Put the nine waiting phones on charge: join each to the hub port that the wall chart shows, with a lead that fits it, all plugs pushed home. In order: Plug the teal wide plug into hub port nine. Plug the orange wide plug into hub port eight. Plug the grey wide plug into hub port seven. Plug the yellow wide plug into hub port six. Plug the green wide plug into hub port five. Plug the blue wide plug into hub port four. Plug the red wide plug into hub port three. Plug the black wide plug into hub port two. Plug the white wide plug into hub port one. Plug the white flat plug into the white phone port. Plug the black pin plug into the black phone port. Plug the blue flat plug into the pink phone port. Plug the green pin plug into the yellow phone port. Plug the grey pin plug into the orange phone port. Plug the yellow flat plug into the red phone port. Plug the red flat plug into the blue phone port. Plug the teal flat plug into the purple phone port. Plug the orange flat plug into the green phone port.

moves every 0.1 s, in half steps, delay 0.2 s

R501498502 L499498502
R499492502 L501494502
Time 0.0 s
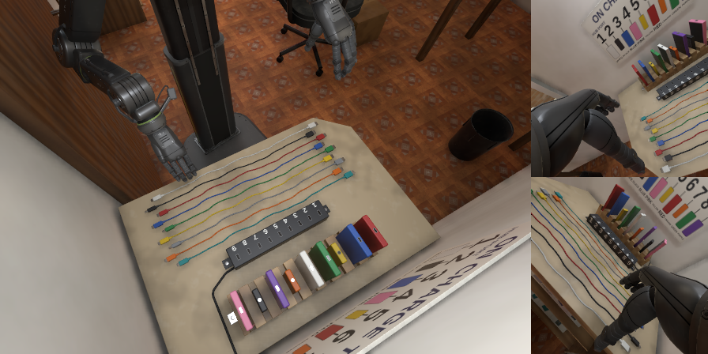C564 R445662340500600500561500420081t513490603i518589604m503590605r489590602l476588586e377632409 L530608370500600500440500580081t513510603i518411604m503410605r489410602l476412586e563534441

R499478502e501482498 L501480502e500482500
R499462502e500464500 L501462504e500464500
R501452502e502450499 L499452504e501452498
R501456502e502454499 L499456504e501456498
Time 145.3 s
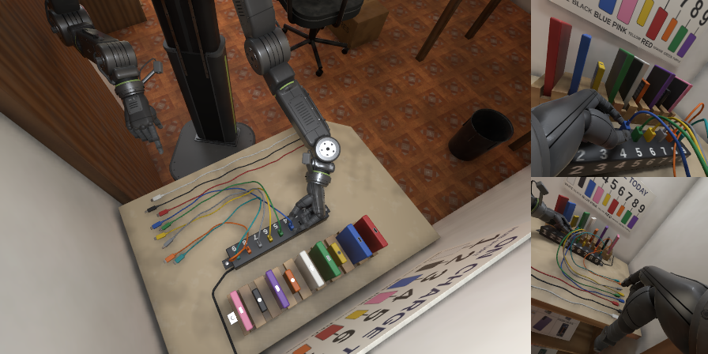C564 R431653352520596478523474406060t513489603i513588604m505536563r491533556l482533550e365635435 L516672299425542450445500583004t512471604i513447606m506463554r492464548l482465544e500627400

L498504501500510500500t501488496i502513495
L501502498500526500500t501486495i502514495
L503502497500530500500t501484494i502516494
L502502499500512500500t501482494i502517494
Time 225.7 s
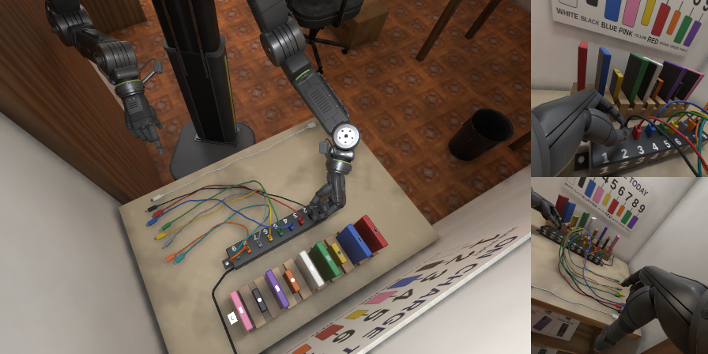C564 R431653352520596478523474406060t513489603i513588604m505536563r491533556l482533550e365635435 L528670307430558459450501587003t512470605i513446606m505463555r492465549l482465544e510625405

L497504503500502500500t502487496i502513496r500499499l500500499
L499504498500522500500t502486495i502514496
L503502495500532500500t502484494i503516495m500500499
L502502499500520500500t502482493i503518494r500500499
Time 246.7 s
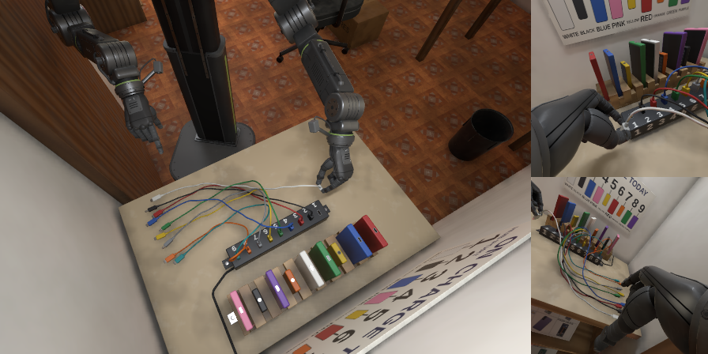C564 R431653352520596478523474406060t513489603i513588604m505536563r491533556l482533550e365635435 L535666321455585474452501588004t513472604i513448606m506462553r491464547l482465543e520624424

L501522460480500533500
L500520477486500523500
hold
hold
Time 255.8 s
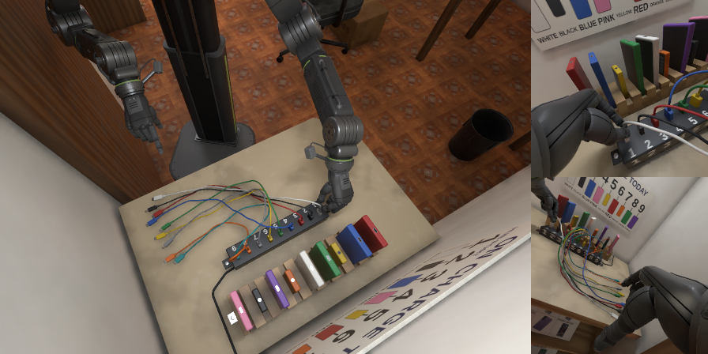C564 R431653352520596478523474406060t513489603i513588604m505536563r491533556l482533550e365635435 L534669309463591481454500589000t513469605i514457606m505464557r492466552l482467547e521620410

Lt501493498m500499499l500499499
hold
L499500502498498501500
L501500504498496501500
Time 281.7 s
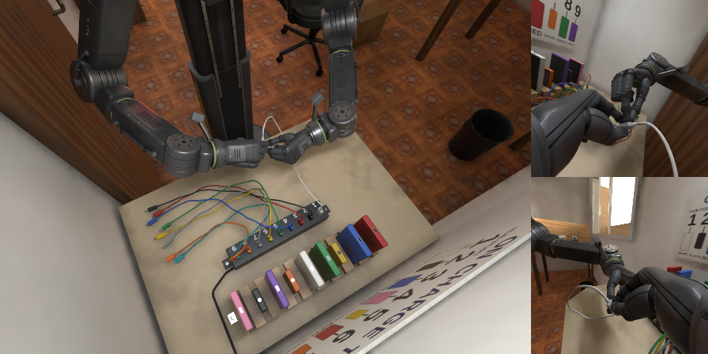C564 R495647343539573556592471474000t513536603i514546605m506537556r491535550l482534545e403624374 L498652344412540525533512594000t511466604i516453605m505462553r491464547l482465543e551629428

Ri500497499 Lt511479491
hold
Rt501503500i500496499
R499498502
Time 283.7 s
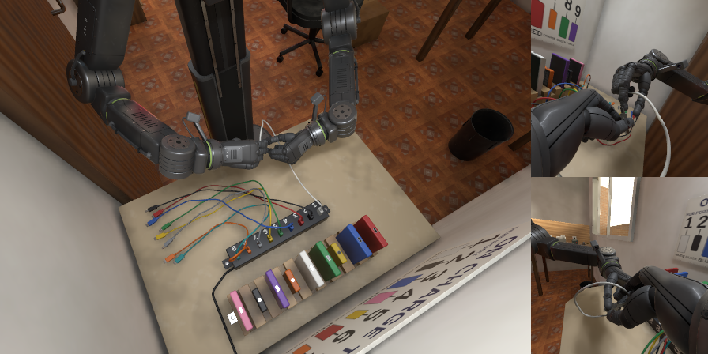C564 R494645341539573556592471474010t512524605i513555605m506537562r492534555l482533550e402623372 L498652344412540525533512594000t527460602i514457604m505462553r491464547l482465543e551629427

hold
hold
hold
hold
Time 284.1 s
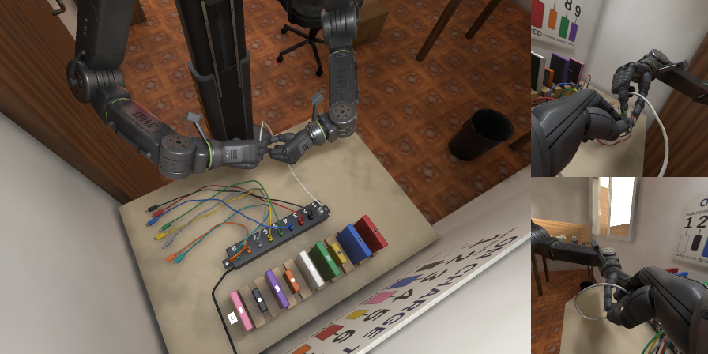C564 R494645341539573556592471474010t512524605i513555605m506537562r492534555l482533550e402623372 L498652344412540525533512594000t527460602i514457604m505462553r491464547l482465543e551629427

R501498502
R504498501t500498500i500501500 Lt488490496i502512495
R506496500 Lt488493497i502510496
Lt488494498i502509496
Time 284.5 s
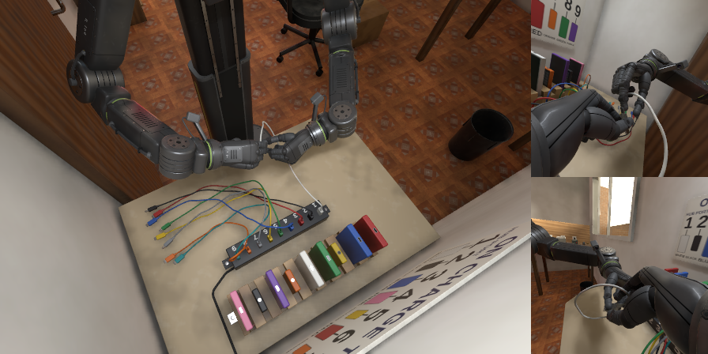C564 R494645341539573556592471474010t512524605i513555605m506537562r492534555l482533550e402623372 L498652344412540525533512594000t527460602i514457604m505462553r491464547l482465543e551629427

Lt488495499i502509497
Lt487495499i501508497
Lt487496499i501507497
hold
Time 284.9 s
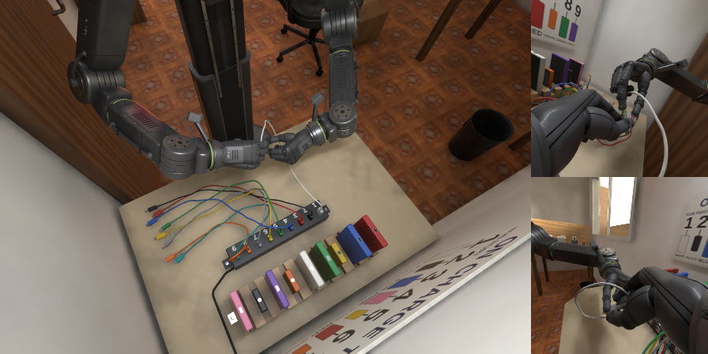C564 R495644341539573556592471474012t512522605i513556605m506537562r492534555l482533550e403623372 L498652344412540525533512594000t527461602i514455605m505462553r491464547l482465543e551629427

Lt490495498
hold
hold
Lt493494498i502510497
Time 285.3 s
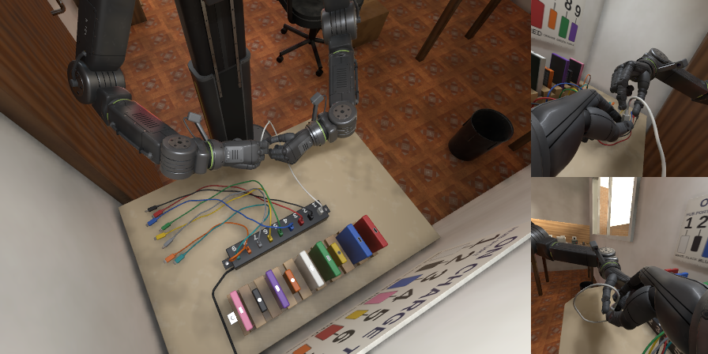C564 R495644341539573556592471474012t512522605i513556605m506537562r492534555l482533550e403623372 L498652344412540525533512594000t523463603i513452605m505462553r491464547l482465543e551629427

hold
Lt493495498i501509497
Lt494495499i501508497
Lt494496499m500500501r500500501
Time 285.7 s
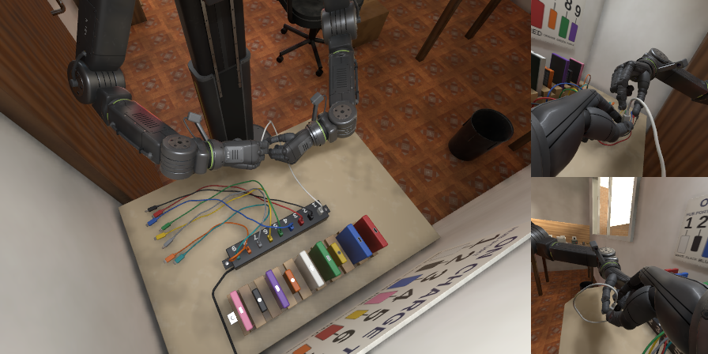C564 R495644341539573556592471474012t512522605i513556605m506537562r492534555l482533550e403623372 L498652344412540525533512594000t523464603i513452606m505462553r491464547l482465543e551629427

Li501507498
Li501506498m500500502r500500502l500500501
hold
Lt495496499l501501501
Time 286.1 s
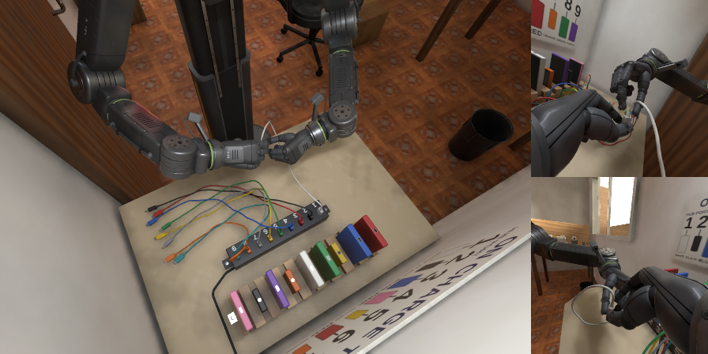C564 R495644341539573556592471474012t512522605i513556605m506537562r492534555l482533550e403623372 L498652344412540525533512594000t521465604i513451606m505462554r491464548l482465543e551629427

Lr500501501l501501501
Lm500501501
Lt497495498
hold
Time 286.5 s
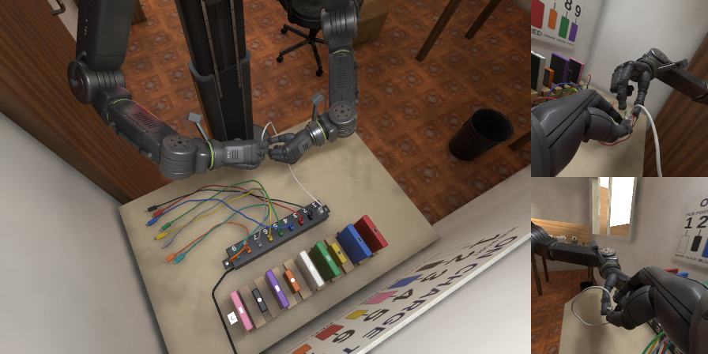C564 R495644341539573556592471474012t512522605i513556605m506537562r492534555l482533550e403623372 L498652344412540525533512594000t519466605i513451606m505462555r491465549l482466545e551629427

hold
R504498507488506510500t500502500i500499500
R505496511476510519500
R506494515466512528500
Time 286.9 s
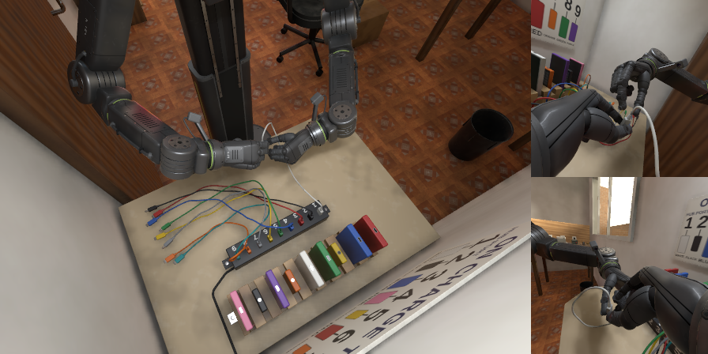C564 R495644341539573556592471474012t512522605i513556605m506537562r492534555l482533550e403623372 L498652344412540525533512594000t518466604i513451606m505463556r491465550l482466545e551629427

R506494515462512529500e487490497
R508496514462514529500
R508498514464514529500
R509502516466514528500
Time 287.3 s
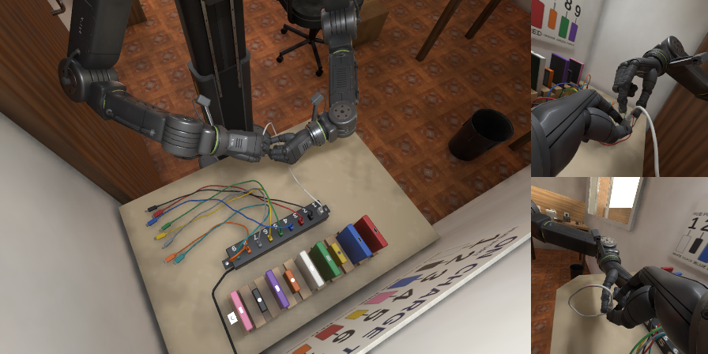C564 R495645342530587539594481472010t512524605i513555605m506537562r492534555l482533550e399621371 L498652344412540525533512594000t518466604i513451606m505463556r491465550l482466545e551629427

R508506514470512525500
R507504509478508517500
R504502505
hold
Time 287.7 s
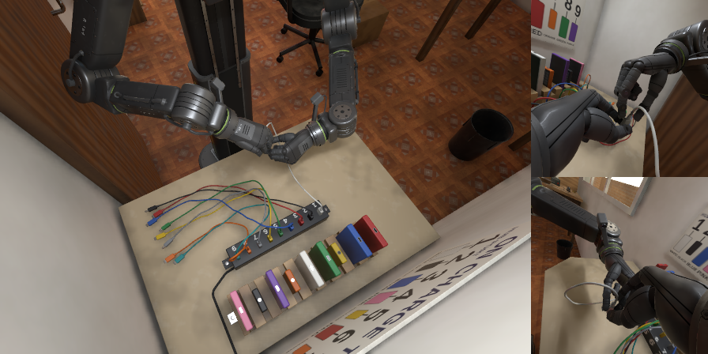C564 R496646344517597520594490467010t512524605i513555605m506537562r492534555l482533550e400622372 L498652344412540525533512594000t518466604i513451606m505463556r491465550l482466545e551629427

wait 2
R501500504
Rt500504500i500497500
R502500506t500506500i500495500
R501500504t500506500
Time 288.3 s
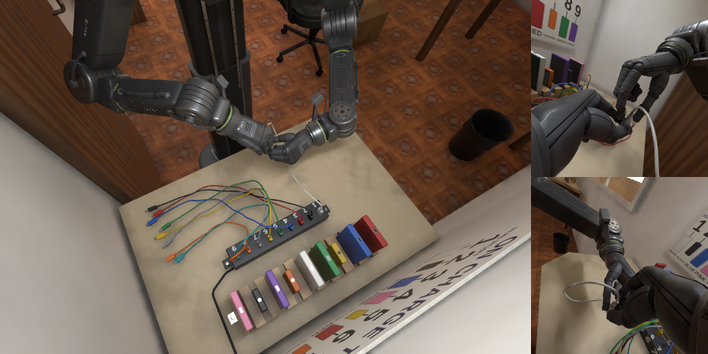C564 R496646344515597516594491467010t512524605i513555605m506537562r492534555l482533550e401622372 L498652344412540525533512594000t518466604i513451606m505463556r491465550l482466545e551629427

Rt500506500i500495500
Rt500506500i500495500
Rt501504499i501496499
Rt501509496i502490496m500500498r500500498l501500499
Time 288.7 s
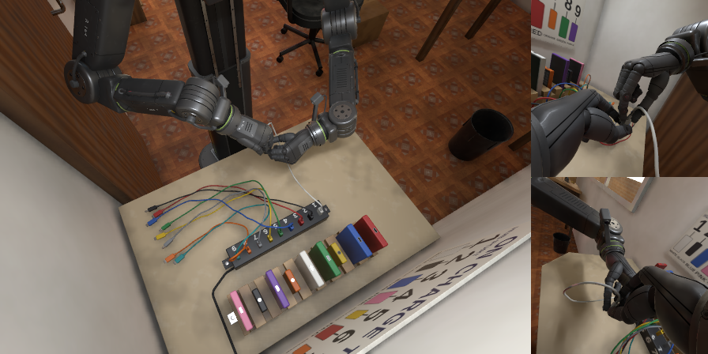C564 R497646344515597516594491467002t512529605i513551606m506537562r492534555l482533550e402623372 L498652344412540525533512594000t518466604i513451606m505463556r491465550l482466545e551629427

Rt501507497i502492497m500500497l501500498
Rt500508497i501493498r500500497
Rt501508498i501493498m500500497l500500498
Rt501509497i501492497m500500497r500500498l500500498
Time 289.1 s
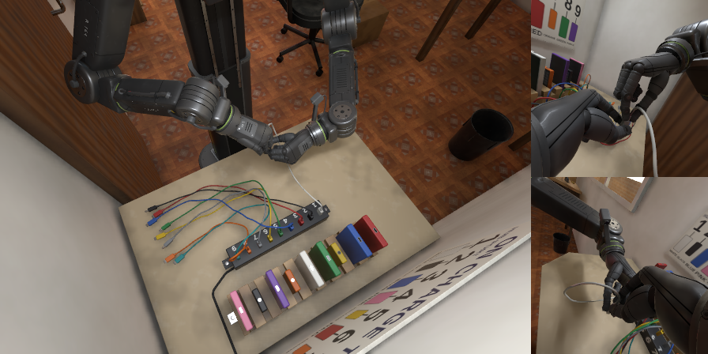C564 R497646344515597516594491467000t513533604i514547605m506537561r492534554l482533549e402623372 L498652344412540525533512594000t517467604i513451606m505463556r491465550l482466545e551629427

Rt501510496i501491496r500500498
Rt501511496i502489496m500500497r500500498l500500498
Rt501512495r500501498
Rt501513495i502487495m500500498r500501498l500501498
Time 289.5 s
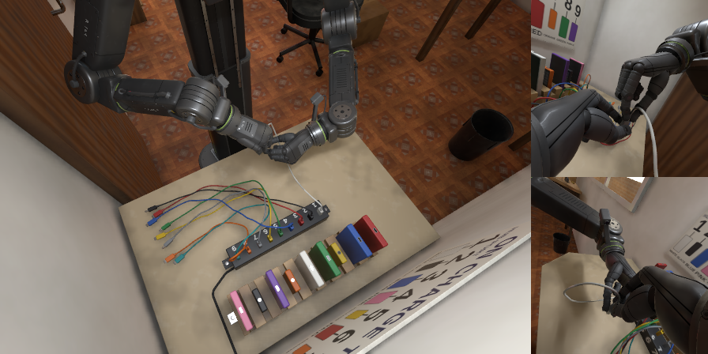C564 R497646344515597516594491467000t513534604i514547605m506537557r492533551l482533546e402623372 L498652344412540525533512594000t517467604i513451606m505463556r491465550l482466545e551629427

Rm500500498
Rt501511496i501490496m500500499
Rt501502499i501498499m500500502r500500502l500500501
Rt500493500i499506500m500500507r500499505l501499504
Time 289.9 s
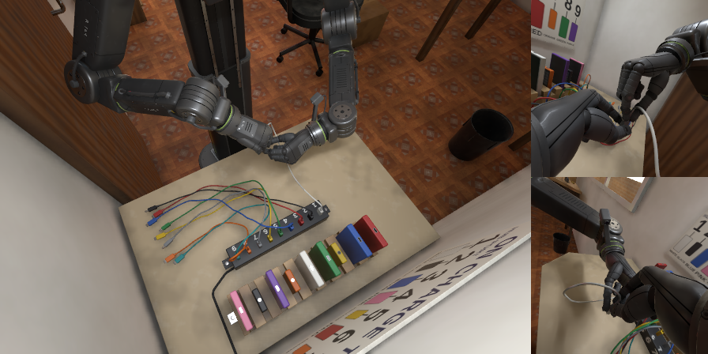C564 R497646344515597516594491467000t513534604i514546605m506537555r492534549l482534544e402623372 L498652344412540525533512594000t517467604i513451606m505463556r491465550l482466545e551629427

Rt500490501i499508501m500499506l500499503
Rt500490501i499508501m499500503
Rt500495500m499500502r500500502l500500501
Ri500501500l500500501
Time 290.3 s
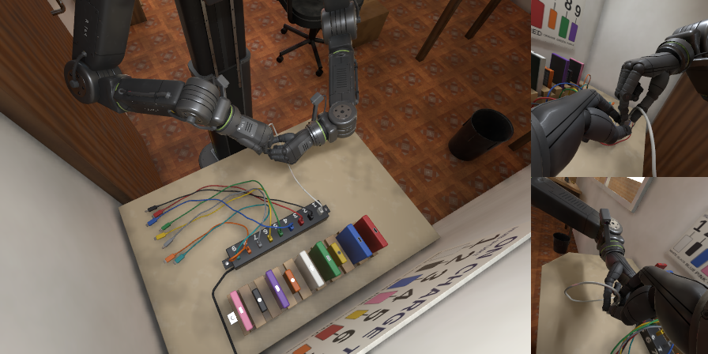C564 R497646344515597516594491467002t513529604i513551605m506536560r492533553l482533547e402623372 L498652344412540525533512594000t517467604i513451606m505463556r491465550l482466545e551629427

Rm500500502l500500501
R501502504l500500501
R501506504i500499500l501499502
R501508502t500504501i500494500
hold
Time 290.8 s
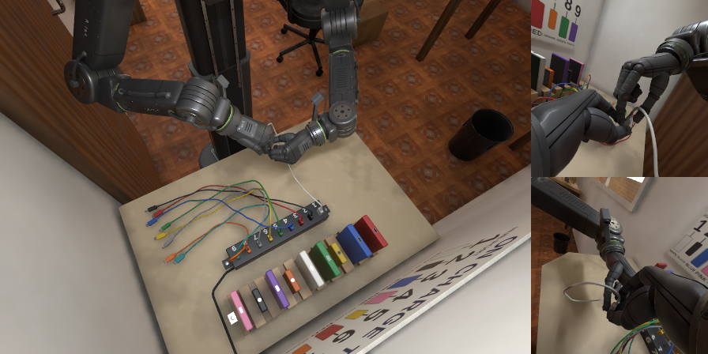C564 R497646344515597516594491467009t513524604i513555606m505536562r492533555l482533548e402623372 L498652344412540525533512594000t517467604i513451606m505463556r491465550l482466545e551629427

Rt500504500i500494500
Rt500506500i500499500
Rt500506500
Rt500504499i501493498
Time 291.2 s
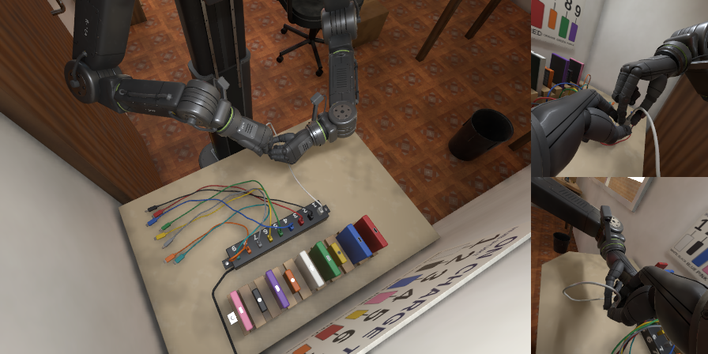C564 R497647344515597516594491467004t513527605i513550606m505536563r492533555l482532550e402623373 L498652344412540525533512594000t517467604i513451606m505463556r491465550l482466545e551629427

Rt501509496i503485495m500500498r500501499l500501499
Rt502515494i504479492m500500497r500500497l500500498
Rt502517493
Rm500500497l501500498
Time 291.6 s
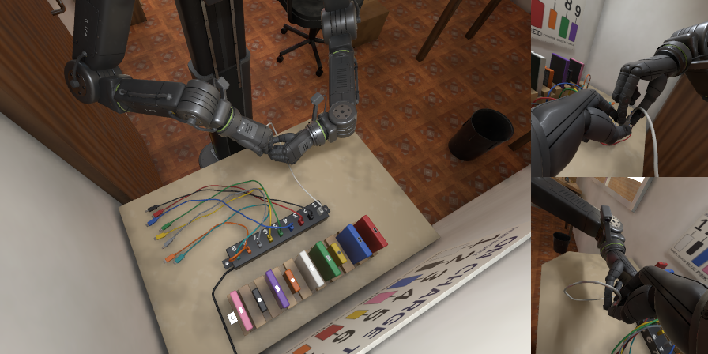C564 R497647344515597516594491467001t513529605i513550606m505536562r492533555l482533550e402623373 L498652344412540525533512594000t517467604i513451606m505463556r491465550l482466545e551629427

Rr500500498l501500498
Rm500500497r500500498
Rr500500498l500500498
hold
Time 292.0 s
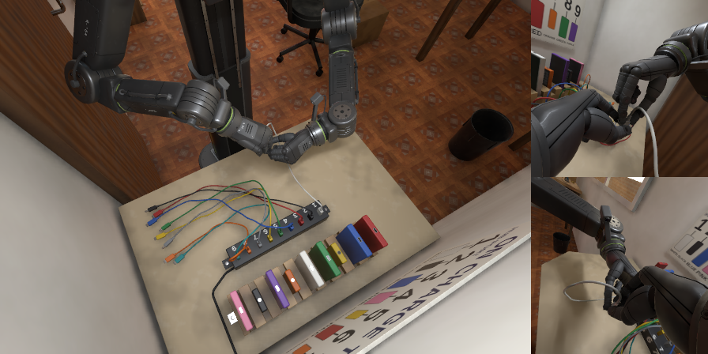C564 R497647344515597516594491467000t513530604i513549606m505537558r492533552l483533547e402623373 L498652344412540525533512594000t517467604i513451606m505463556r491465550l482466545e551629427

Rt502517493i504480491m500500497r500500498l500500498 Lt499496499i500504499
Lt500499500i500501500
Lt500501500i500499500
Rt502518493m500501498r499501499l500501499 Lt500501500i500499500
Lt500502500i500498500
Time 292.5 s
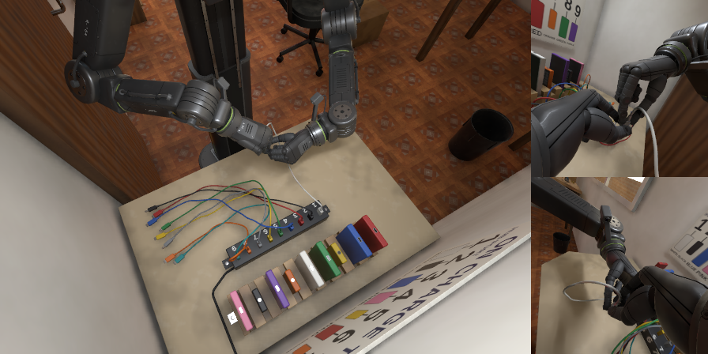C564 R497647344515597516594491467001t513529604i513548606m505537555r492533549l482533544e402623373 L498652344412540525533512594000t517467605i513450606m505463556r491465550l482466545e551629427

Lt500503500i500498500
Lt499507500i499494500m500500501r500500501l500500501
Rr500501499l500501499 Lt498507500m500500502r500500502
Lt497506500i500497500r500500503l500500501
